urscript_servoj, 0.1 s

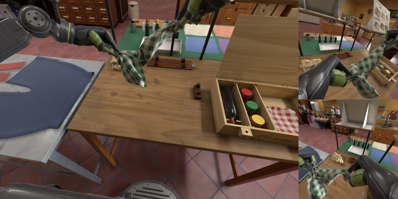R joints 114 34 -85 93 96 -61 67, 521 -10 369, -9 54 -83, 99 15 -1, 0, tips 15 40 125, 17 51 125, 7 45 63, -10 43 56, -22 42 51. L joints 93 67 -81 99 125 -49 28, 501 186 281, -19 -76 -62, -97 24 0, 0, tips 14 -39 125, 17 -52 126, 6 -45 63, -10 -43 56, -22 -42 51. Torso joints 365. Base. Head 8 50. Camera 99 12 529, 63 9 -77, 14 -99 0
servoj([1.9844, 0.6018, -1.4850, 1.6220, 1.6818, -1.0672, 1.1767]) # right
rq_move(255) # right
set_thumb([0.015, 0.040, 0.125]) # right
set_index([0.017, 0.051, 0.125]) # right
set_middle([0.007, 0.045, 0.063]) # right
set_ring([-0.010, 0.043, 0.056]) # right
set_little([-0.022, 0.042, 0.051]) # right
servoj([1.6181, 1.1666, -1.4085, 1.7223, 2.1824, -0.8559, 0.4829]) # left
rq_move(255) # left
set_thumb([0.014, -0.039, 0.125]) # left
set_index([0.017, -0.052, 0.126]) # left
set_middle([0.006, -0.045, 0.063]) # left
set_ring([-0.010, -0.043, 0.056]) # left
set_little([-0.022, -0.042, 0.051]) # left
set_torso([0.365])
set_base([0.000, 0.000, 0.0000])
set_head([0.1410, 0.8732])

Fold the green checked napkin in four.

servoj([2.0534, 0.5454, -1.4991, 1.5475, 1.7113, -1.1079, 1.1967]) # right
set_thumb([0.018, 0.060, 0.116]) # right
set_index([0.021, 0.032, 0.117]) # right
set_ring([-0.010, 0.044, 0.056]) # right
set_little([-0.021, 0.042, 0.051]) # right
servoj([1.6115, 1.1684, -1.4194, 1.7519, 2.1591, -0.8077, 0.5319]) # left
set_thumb([0.017, -0.061, 0.117]) # left
set_index([0.021, -0.031, 0.117]) # left
set_little([-0.021, -0.042, 0.051]) # left
set_base([0.000, 0.000, -0.0001])
set_head([0.1421, 0.8731])
